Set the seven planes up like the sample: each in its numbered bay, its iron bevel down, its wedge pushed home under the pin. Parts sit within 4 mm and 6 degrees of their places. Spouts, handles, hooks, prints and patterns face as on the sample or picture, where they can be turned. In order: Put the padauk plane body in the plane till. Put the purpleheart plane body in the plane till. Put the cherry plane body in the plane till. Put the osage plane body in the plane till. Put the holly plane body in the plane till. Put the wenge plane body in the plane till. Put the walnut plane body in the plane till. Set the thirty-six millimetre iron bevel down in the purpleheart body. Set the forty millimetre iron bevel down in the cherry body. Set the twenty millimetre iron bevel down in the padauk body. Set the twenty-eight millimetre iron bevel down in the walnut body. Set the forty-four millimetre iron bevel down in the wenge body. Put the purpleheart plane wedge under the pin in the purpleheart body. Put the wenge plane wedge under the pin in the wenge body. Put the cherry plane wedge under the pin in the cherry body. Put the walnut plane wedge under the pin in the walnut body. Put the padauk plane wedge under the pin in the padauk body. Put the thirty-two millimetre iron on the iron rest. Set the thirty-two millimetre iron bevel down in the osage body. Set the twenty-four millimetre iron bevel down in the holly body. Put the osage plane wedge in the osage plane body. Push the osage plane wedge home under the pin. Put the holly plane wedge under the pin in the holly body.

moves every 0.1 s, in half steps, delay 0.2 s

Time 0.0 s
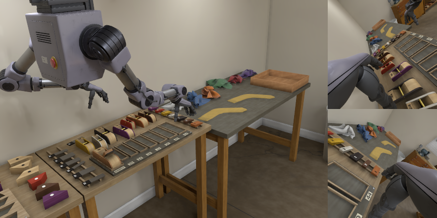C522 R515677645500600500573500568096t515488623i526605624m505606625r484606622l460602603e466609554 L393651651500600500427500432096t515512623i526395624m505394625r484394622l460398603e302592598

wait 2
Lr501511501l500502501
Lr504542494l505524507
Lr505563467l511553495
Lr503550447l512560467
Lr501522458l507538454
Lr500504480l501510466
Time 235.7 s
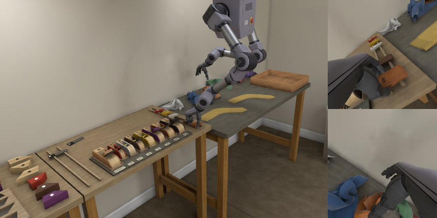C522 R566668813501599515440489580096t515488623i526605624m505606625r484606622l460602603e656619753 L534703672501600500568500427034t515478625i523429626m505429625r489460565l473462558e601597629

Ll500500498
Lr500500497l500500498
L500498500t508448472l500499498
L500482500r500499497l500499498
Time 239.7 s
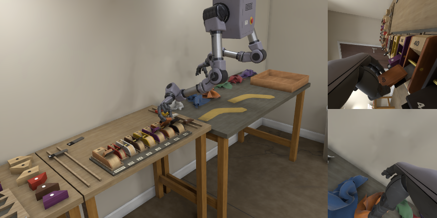C522 R566668813501599515440489580096t515488623i526605624m505606625r484606622l460602603e656619753 L492679645526567431583521552033t516477624i523429625m505430625r488457556l472460551e570623660

L496512501503500497500
L494520505504502496500
L498514507
L504506507503500497500
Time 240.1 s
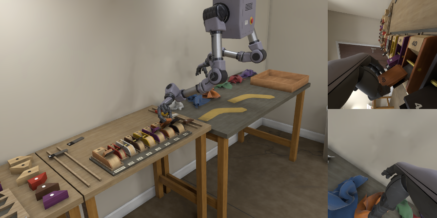C522 R566668813501599515440489580096t515488623i526605624m505606625r484606622l460602603e656619753 L492682646527568432584519552033t516477624i523429625m505430625r488457556l472460551e569623661

L498508504507490490500
L487514501515478484500
L479522503518476481500
L478526506515478484500
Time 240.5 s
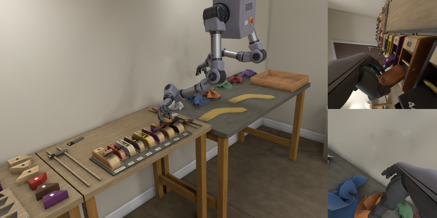C522 R566668813501599515440489580096t515488623i526605624m505606625r484606622l460602603e656619753 L491684647537570438580510559033t516477624i523429625m505429625r488457556l472460551e564624662

L484522509509486492500
L488514508503496497500
L493512507
L490512509
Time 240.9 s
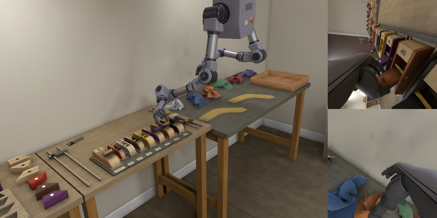C522 R566668813501599515440489580096t515488623i526605624m505606625r484606622l460602603e656619753 L488689649548570448574499567033t515477624i523429625m505429625r488457556l472460551e556624665

L490516509
L491516511
L494514511
L494510508
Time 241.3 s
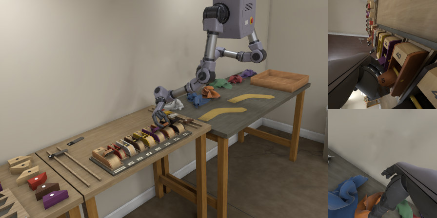C522 R566668813501599515440489580096t515488623i526605624m505606625r484606622l460602603e656619753 L487691650549570447574499568033t513478624i523430625m505430625r488457556l472460551e553624669

hold
hold
L498506504
L499502501
L502498496
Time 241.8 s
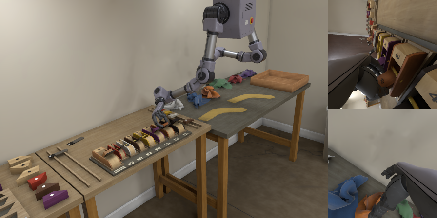C522 R566668813501599515440489580096t515488623i526605624m505606625r484606622l460602603e656619753 L486691650549570447573500568033t511478624i523430625m505430625r488457556l472460551e552624670

L503494494
L503496494t509447472i498528489
hold
hold
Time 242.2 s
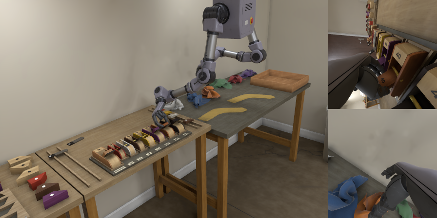C522 R566668813501599515440489580096t515488623i526605624m505606625r484606622l460602603e656619753 L487691650548570448574499567033t513478624i523430625m505430625r488457556l472460551e553624668

L500496497
L502494496
hold
hold
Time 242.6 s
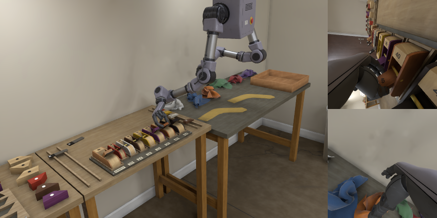C522 R566668813501599515440489580096t515488623i526605624m505606625r484606622l460602603e656619753 L487690649548571448574499567033t512478624i523430625m505430625r488457556l472460551e554624667

hold
L497500500t503470491i499515496m500514495
L496502501t500499500i500501500m500501500
L497502503t500501500i500499500m500499500
L497498503
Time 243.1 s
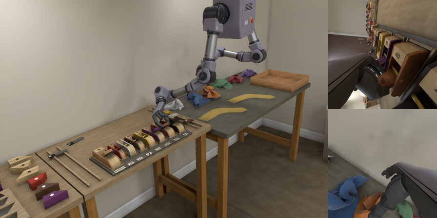C522 R566668813501599515440489580096t515488623i526605624m505606625r484606622l460602603e656619753 L487690649548571448574499567034t512479624i523430625m505430625r488457556l472460551e554624667

L491484508t500499500i500499500m500499500
L485468516501504501500t500499500i500499500m500499500
L491466522507514505500t500503499i500495500m500495500
L503472524510524507500t501503500i500496500m500496500r500502504l500501504
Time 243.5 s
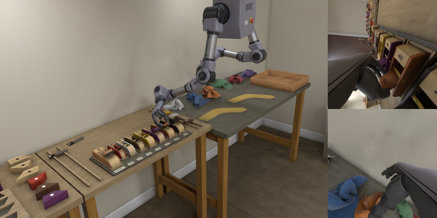C522 R566668813501599515440489580096t515488623i526605624m505606625r484606622l460602603e656619753 L486688651548571448574499567038t512481625i523428626m505428626r488457556l472460551e553624668

L516480526511530509500t502501500m500497500r500501505l501503505
L524484529514532509500t502499500r500501505l501502506
L530488530515532508500t501498500i500501500m500501500r500501506l500501505
L531490528515532508500t501498500m500502500
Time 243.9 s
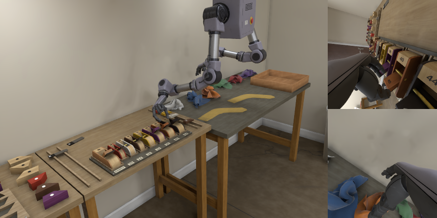C522 R566668813501599515440489580096t515488623i526605624m505606625r484606622l460602603e656619753 L487682657531578446587499549044t514483624i523424626m505424626r488458560l473463556e566624662

L533494527515532505500r500501504
L534498523515532505500i500501500l500500501
L534498523518534505500
L536500524517534504500
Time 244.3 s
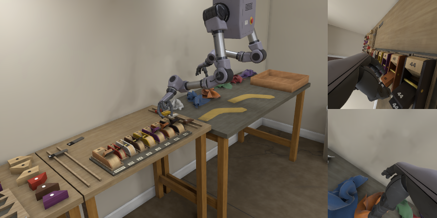C522 R566668813501599515440489580096t515488623i526605624m505606625r484606622l460602603e656619753 L493681663514585450597499525041t515481624i523425626m505426626r489460566l473462559e581621656

L536502524518532502500
L534502523517532501500
L533502521517532501500
L535504520518534499500
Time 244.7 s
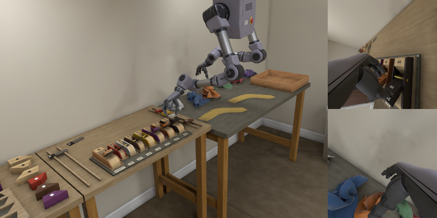C522 R566668813501599515440489580096t515488623i526605624m505606625r484606622l460602603e656619753 L500681668502591458600499504040t515481624i523426626m505426626r489460566l473462559e591616652

L533506518517532498500
L532506520517532498500
L533508521517532495500
L533510518517532492500
